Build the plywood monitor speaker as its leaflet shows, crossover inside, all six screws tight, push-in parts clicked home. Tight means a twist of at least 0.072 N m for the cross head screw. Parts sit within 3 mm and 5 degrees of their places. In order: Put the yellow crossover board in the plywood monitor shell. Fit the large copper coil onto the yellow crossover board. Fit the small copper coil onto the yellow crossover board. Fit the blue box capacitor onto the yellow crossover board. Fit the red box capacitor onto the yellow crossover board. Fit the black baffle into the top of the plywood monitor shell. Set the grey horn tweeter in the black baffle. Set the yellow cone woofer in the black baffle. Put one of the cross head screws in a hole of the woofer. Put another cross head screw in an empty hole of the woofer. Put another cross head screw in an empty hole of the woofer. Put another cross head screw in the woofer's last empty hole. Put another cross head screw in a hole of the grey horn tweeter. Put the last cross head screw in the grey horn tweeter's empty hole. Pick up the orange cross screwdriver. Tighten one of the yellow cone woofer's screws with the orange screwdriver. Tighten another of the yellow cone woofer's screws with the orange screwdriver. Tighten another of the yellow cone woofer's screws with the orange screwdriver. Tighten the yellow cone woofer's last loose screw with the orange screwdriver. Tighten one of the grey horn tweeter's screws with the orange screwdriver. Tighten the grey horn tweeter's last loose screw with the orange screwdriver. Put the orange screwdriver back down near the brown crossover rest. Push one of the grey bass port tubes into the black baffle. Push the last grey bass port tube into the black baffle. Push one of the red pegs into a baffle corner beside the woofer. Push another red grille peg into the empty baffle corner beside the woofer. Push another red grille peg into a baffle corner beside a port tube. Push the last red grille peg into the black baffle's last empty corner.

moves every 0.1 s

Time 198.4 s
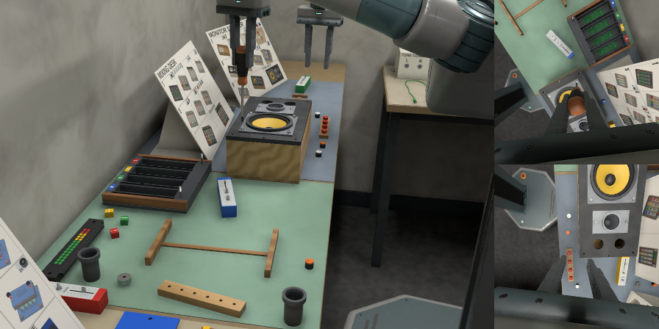C525 R557606660500600500406500534046e613525722 L502590598500600500408500540029e508513513

L501498499500434500500
L501499499500434500500e507483505
L500499498500433500500
L500499499500433500500
L501499499500433500500e509483507
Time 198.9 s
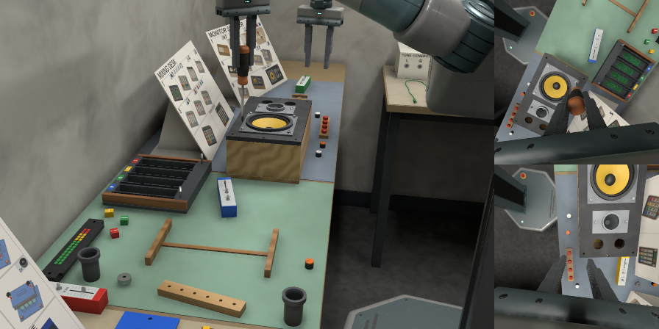C525 R557606660500600500406500534046e613525722 L502590598500600500412500453029e511506514

L501499499500434500500
L501498499500434500500e511480508
L501498498500433500500
L501498498500433500500e513479509
L501499498500433500500
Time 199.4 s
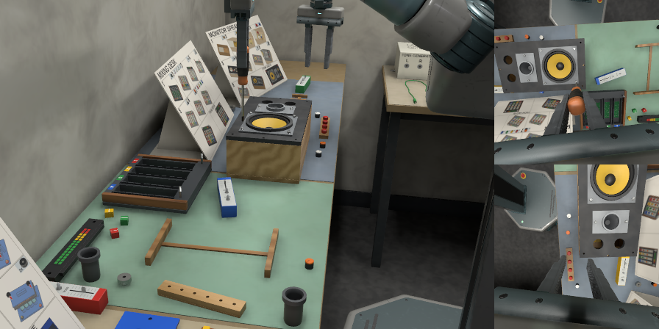C525 R557606660500600500406500534046e613525722 L502590598500600500502500400029e516497517

L501499499500434500500
L501499499500434500500e515480513
L501498499500433501500
L500498499500433501500
L501498499500434501500e519479516
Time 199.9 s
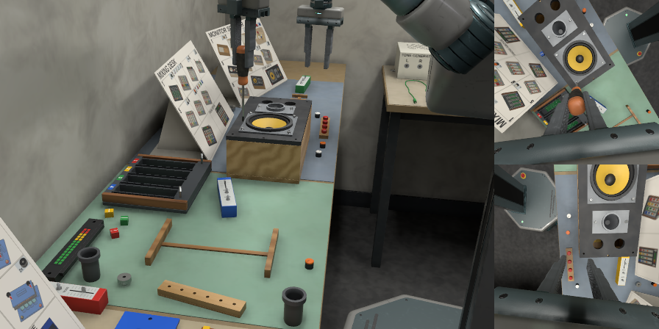C525 R557606660500600500406500534046e613525722 L502590598500600499585500448029e523487523

L500499498501440500500
L500499498501446500500e519482517
L501499498500455500500e524480523
L501499498500471500500
L501498499
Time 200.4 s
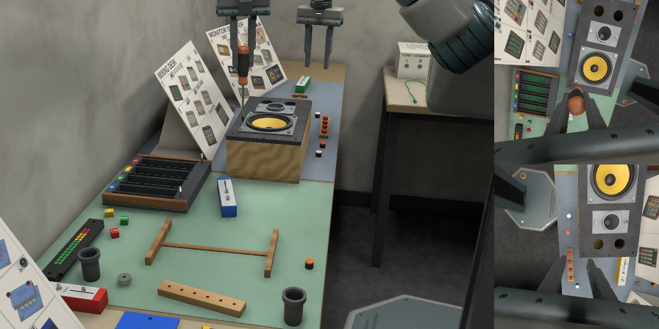C525 R557606660500600500406500534046e613525722 L502590598501600500598499521029e532479530

hold
hold
L500507498e499503508
L500515498
L501517499
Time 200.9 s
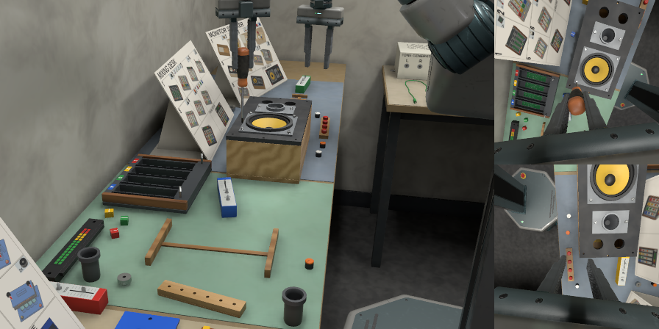C525 R556606660500600500406500534046e613525722 L502592598501600500597499524029e533478532

L501513499
L500507499500500501500
L500502497500503501500
L501502497500522500500e484515489
L500502498500544500500e472526478
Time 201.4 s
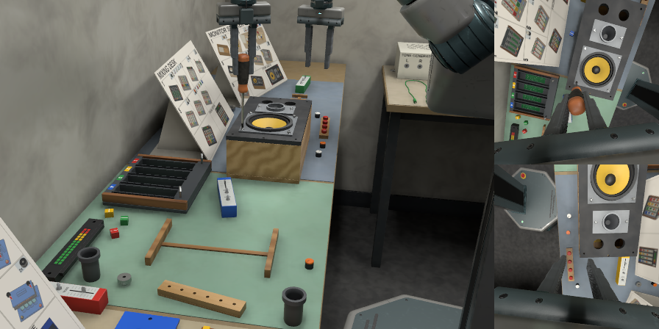C525 R557606660499600500406500534046e613525722 L502595598500600500598500518029e531480532

L500502498500560500500e463537471
L499502497500565499500e462541471
L499502497500566499500e463545472
L499502497500567499500
L500502497500567499500
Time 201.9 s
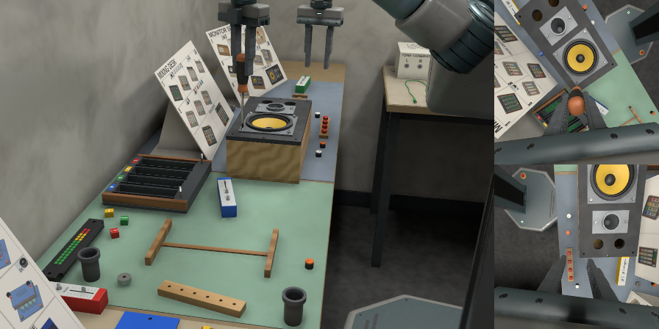C525 R557606660499600500406500534046e613525722 L502595598499600500573500431029e518495520

L500502497500567499500e482529489
L500502497500567500500
L501502497499567500500
L501502498499568500500e488524496
L500502497499568500500
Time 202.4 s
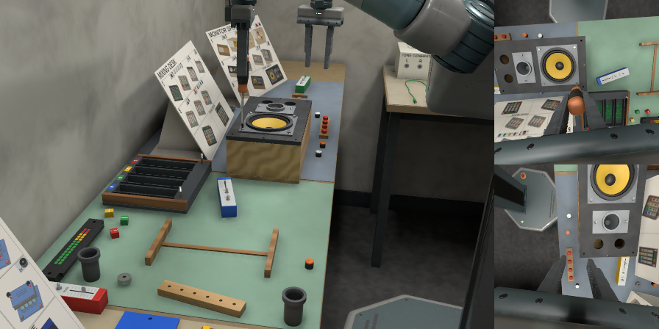C525 R557606660499600500406500534046e613525722 L502595598499600501482501402029e512505515

L500501497499567500500e490521498
L500501497499567500500
L500501497499567500500e492519500
L500501497499567500500
L500501496499567501500
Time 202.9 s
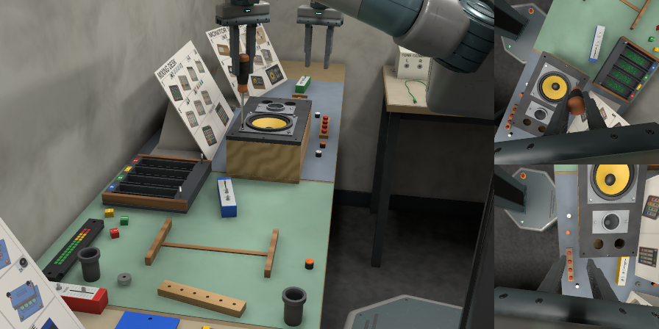C525 R557606660500600500406500534046e613525722 L502595598500600501407501462029e508513513

L500501497499567501500e494517502
L500501496499568501500
L500501497498568501500
L500501497499567501500e495515503
L499501497499567501500
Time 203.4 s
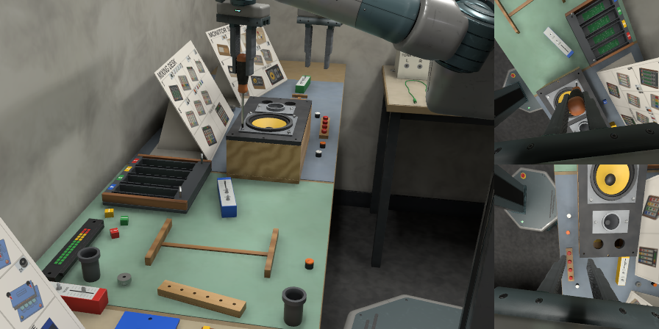C525 R557606660499600500406500534046e613525722 L502595598501600501413500550029e506520512

L499501496499567501500e496513502
L499501497499567501500e496514502
L499501497499567502500
L499501497499567501500e497513502
L499501497500567501500
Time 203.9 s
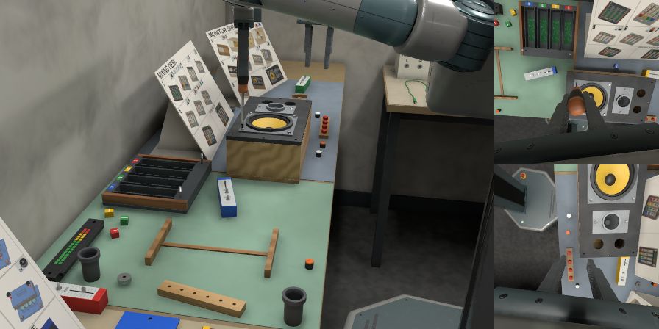C525 R557606660500600500406500534046e613525722 L502595598501600500504500600029e504525512

L499501497500567501500e497512501
L499501497500568501500
L499501498500568501500e498509502
L499501498500567501500
L500501498500563501500
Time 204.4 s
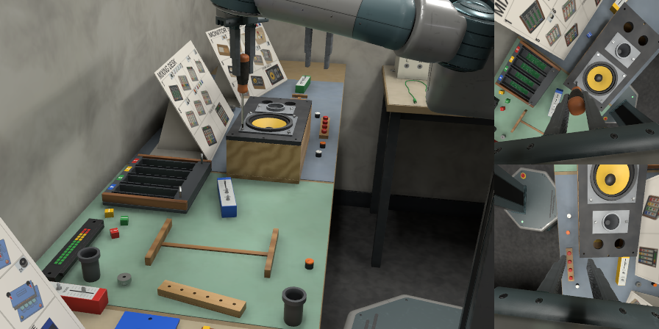C525 R557606660500600500406500534046e613525722 L502595598501600500587499550029e503530512

L500501498500545501500
L500501498500524501500
hold
hold
hold
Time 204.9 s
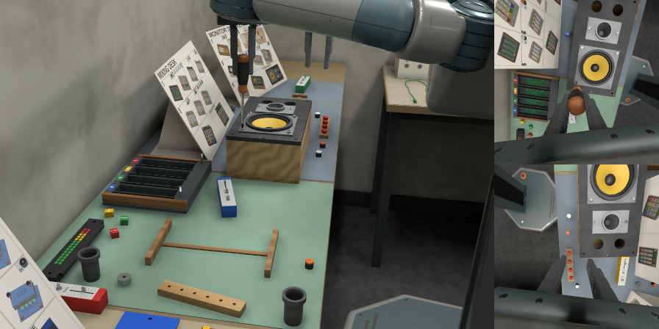C525 R557606660499600500406500534046e613525722 L502595598500600500599500513029e503532512

L500489498
L500480498500497500500
L500478498500478500500e503485501
L501487498500457500500e504483501
L501495498500441500500
